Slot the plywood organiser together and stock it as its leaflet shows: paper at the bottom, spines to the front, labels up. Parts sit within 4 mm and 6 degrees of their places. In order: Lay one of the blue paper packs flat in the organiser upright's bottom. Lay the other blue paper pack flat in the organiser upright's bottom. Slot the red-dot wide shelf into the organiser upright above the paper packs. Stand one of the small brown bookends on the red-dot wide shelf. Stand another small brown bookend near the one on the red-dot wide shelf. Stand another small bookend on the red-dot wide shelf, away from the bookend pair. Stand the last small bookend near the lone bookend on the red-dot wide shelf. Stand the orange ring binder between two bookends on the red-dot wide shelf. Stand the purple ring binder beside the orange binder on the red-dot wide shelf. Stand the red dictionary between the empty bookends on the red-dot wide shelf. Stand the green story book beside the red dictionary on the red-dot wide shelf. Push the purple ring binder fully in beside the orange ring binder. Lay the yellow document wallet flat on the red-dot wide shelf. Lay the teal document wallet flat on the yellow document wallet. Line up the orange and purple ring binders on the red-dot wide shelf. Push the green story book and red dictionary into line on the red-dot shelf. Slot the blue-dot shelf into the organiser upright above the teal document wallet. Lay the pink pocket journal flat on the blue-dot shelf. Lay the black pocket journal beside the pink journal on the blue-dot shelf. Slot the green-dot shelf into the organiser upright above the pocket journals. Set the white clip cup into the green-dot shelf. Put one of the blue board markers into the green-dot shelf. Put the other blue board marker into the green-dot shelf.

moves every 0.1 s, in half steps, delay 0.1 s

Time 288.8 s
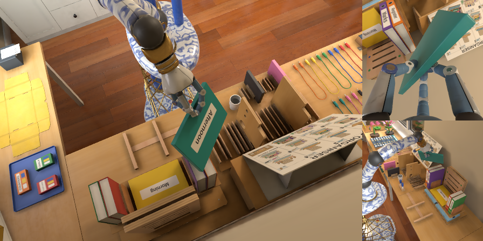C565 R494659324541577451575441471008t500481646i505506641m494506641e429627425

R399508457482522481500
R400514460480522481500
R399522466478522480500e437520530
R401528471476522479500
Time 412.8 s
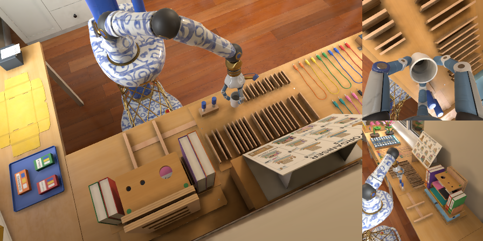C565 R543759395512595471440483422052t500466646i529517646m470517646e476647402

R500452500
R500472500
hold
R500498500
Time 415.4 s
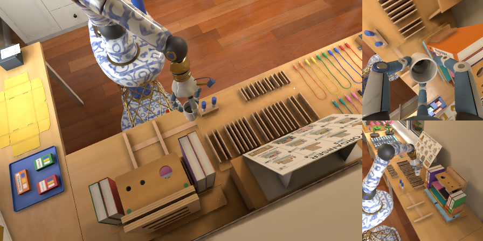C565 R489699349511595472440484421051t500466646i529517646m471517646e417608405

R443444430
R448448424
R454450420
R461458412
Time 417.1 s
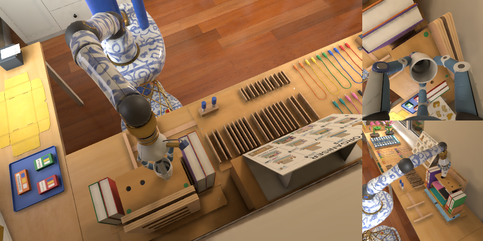C565 R470685293510595472440483422051t500466646i529517646m471517646e416631377

R499506502
R499508502
R499508502
R499510502
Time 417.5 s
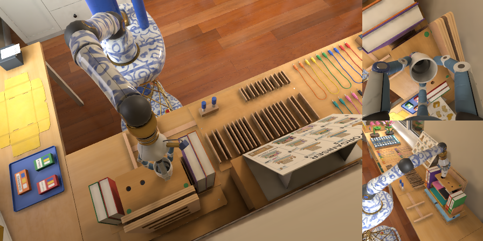C565 R470686293510595472440483422051t500466646i529517646m471517646e416631377

R497510501
R497510501
R499510502
R498510504
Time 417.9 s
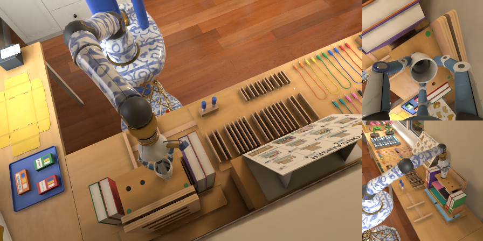C565 R469688294510595472440483422051t500466646i529517646m471517646e415631377

R499510502
R500510500
R500512500i487493496m512491496
R500510500
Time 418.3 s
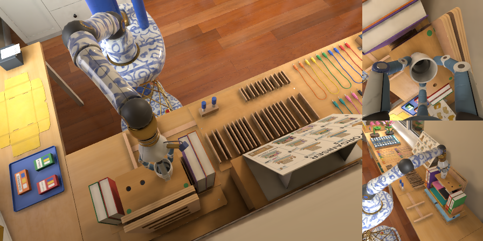C565 R469691294510595472440483422051t500466646i529517646m471517646e414631377

R500510500
R500510500
R500510500
R500510500
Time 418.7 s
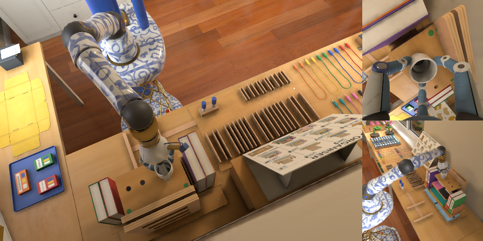C565 R469693294510595472440483422051t500466646i529517646m470516646e414631377

R500510500
R500510500
R500510500i489493496m514493496
R500510500
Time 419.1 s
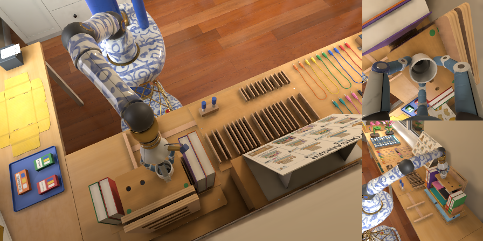C565 R469695294510595472440483422051t500466646i529517646m470516646e413632377

R498510499
R498512499
R500512500
R500510500
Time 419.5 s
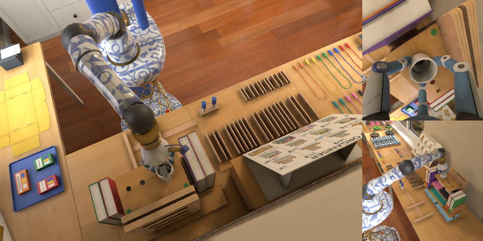C565 R469698294510595472440483422051t500466646i529517646m470517646e413632376

R500510500
R498510499
R498512499
R500508500
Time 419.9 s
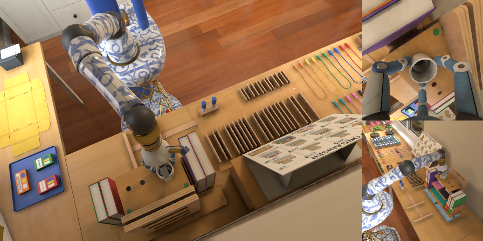C565 R469700294510595472440483422051t500466646i529517646m470517646e413633376

R500500500
Ri488491495
hold
hold
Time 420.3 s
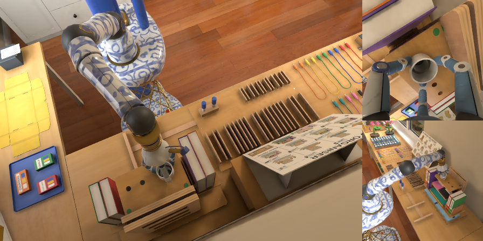C565 R469700294510595472440484422051t500467646i530517646m471517646e413633376

R500500500i488493496
hold
Rt500508498i489494497m511492496
Rt500503499i496497499m505497499
Rt500499500i501500500m500501500
Rt500499500m499501500
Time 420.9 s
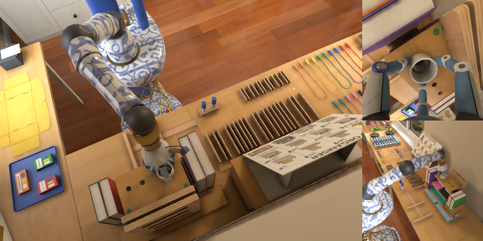C565 R469700294510595472440483422052t500466646i530517646m471517646e413633376

Rt500499500i501501500m498501500
Rt500498500i501501500m498501500
Rt500495500i504502500m496502500
Rt500493500i506503500m494503500
Ri504503500
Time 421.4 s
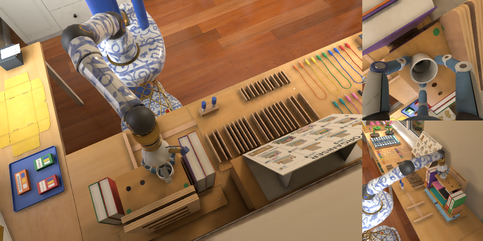C565 R469700294510595472440483422059t500463646i533518646m468519647e413633376

hold
hold
hold
R499474502t500501500m501499500
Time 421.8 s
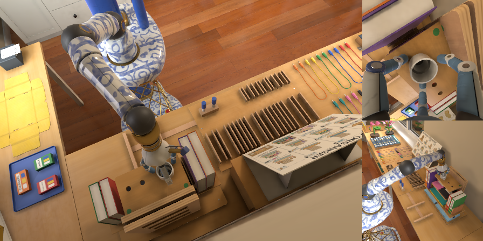C565 R469700294510595472440483422069t500457646i536521646m463522646e413633376

R499450508t500503500i496498500m504497500
R503446534500498500500t500501500i499499500m502499500
R510458563t500506500i494497500m506497500
R515476587502496501500t500511500i491494500m509495500
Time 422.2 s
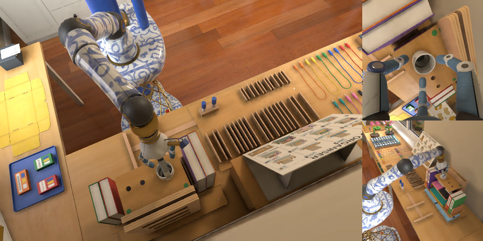C565 R470692298511595472441483421064t500459646i535520646m465520647e412629379

R520492597501494503500t500511500i490494500m510494500
R522506603t500502500i499499500m501499500
R524514603502496501500t500504499i494497498m506496498
R524524602502494501500t500501500i499499500m502499500
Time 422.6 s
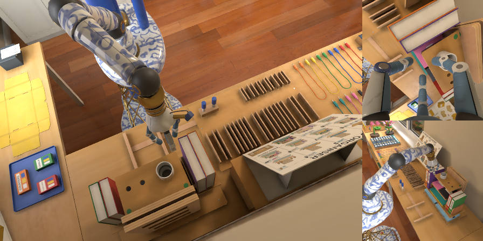C565 R474690319510595472443482420047t500468646i527515646m473516647e409618390

R524532597501494503500t500504501i497498501m504498501
R528542592501494503500t500503501i498499501m502499501
R530548589502494501500t500502499i497498499m504498499
R530556582502494501500t500508497i490495496m510494496e524486525
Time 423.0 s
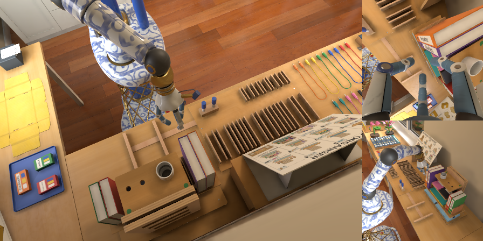C565 R479698339510595472447481418038t500473647i524513646m477514647e410610400

R532562579502492501500t500501500i500500501m499500500
R533566575501492503500m497501501
R532568572499490502500i504502502m495503502
R536570569499490502500
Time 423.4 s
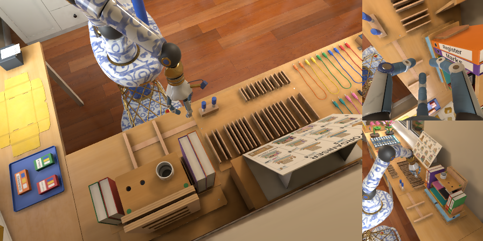C565 R486711355510595472451480415034t500475646i522513647m478512646e416609404

R537570568501490503500
R537570568501490503500
R537572568500490500500
R536572569500492500500
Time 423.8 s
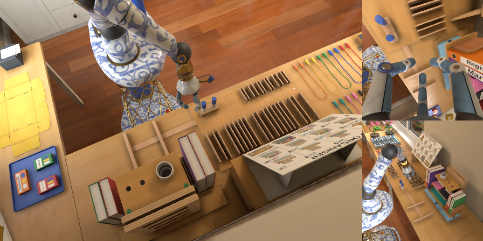C565 R493726369511596472458479412036t500474646i523513647m477513647e425611401

R534570569500494500500
R531568565500496500500
R528564562502498501500
R520552550
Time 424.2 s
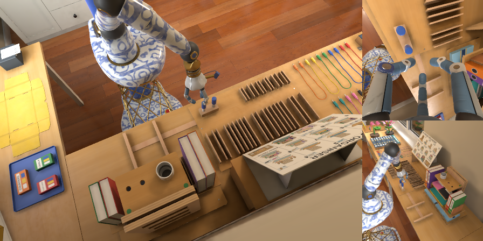C565 R500741383511595472462479410036t500474646i523513647m477513647e440617399

R514536534
R505518519
hold
hold
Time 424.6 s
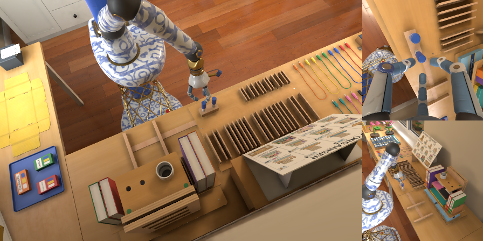C565 R503748390511596473462479410036t500474646i523513647m477513647e448622399

hold
hold
R502520494498498499500
R505540489
R507544490498500499500
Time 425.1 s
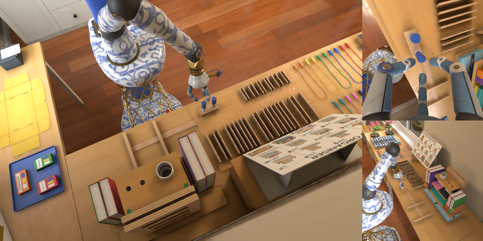C565 R503749389512595472462479410036t500474646i523513647m477513647e449622398

R503536493
R502532496
R501528498
R498518499
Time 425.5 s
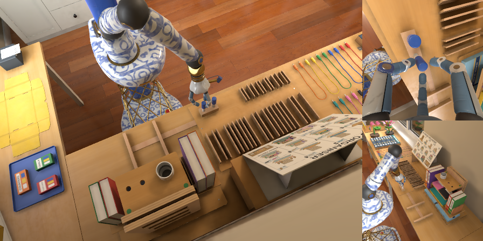C565 R504757388512595472462478410036t500474646i523513647m477513647e454628395

hold
hold
Rt500502500i497499500m502499500
Rt500504500i495498500m504497500
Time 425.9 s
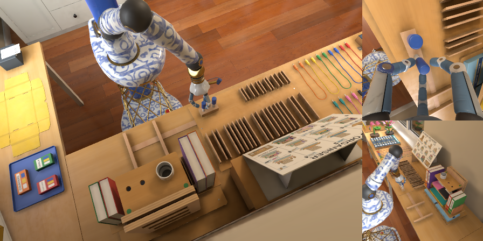C565 R504760387512595472462478410036t500474646i523513647m477513647e455630395

Rt500505500m504497500
Rt500504500i496498500m505497500
Rt500502499i496498498m504498498
Rt500506498i492495497m508496497
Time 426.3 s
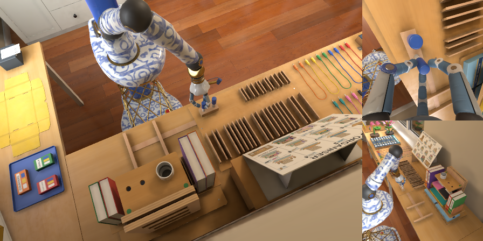C565 R504760387512595472462478410025t500479646i518511647m482510647e455630395

Rt500501500i498498500m502499500
Rt500504499i496497498m504498498
Rt500506497i493495496m507496496
Rt500505498i493496497m506496497
Rt500505498i494496497m506496498
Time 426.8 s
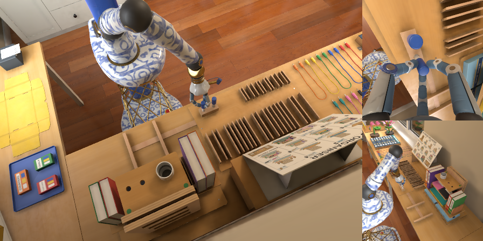C565 R504760387512595472462478410019t500481646i515509645m485508645e455630395

Rt500506498i493495497m507496497
Ri493495496
hold
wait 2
R500478500
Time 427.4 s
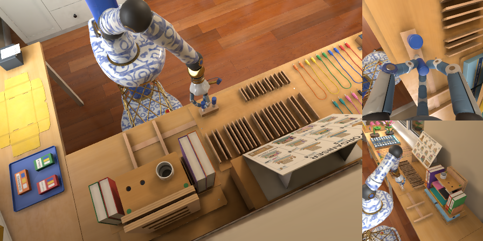C565 R504760387512595472462478410019t500481646i515509645m485508645e455630395

R500456500
R500440500
R500436500
R500442500t500508497i492495496m508495496
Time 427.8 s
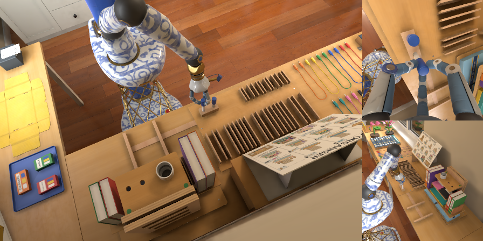C565 R504754388512595472462478410019t500481646i514509645m485508645e451625397

R500452500t500509496i491494495m510494495
R500472500i490494495
hold
hold
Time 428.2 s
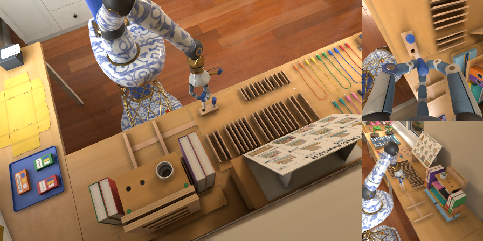C565 R504742388512595472462478410018t500481646i514509645m486508645e445619401

R500500500
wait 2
R491482481
R480462459
R467444438
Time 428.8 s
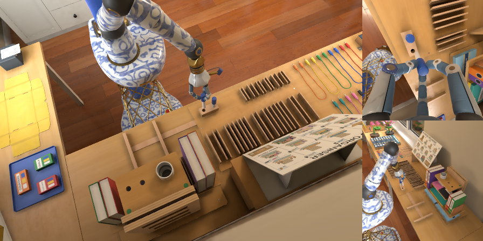C565 R503741386512595472462478410018t500481646i514509645m486508645e444618401

R461438429
R457434423499500502500
R455434420
R455434420501500503500
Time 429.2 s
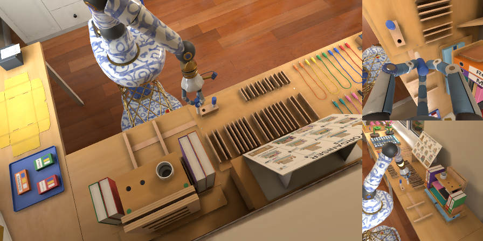C565 R496728372512595472462478410018t500481646i514509645m486508645e430612401

R455434422
R453434421501500503500
R452434423
R454432424501500503500
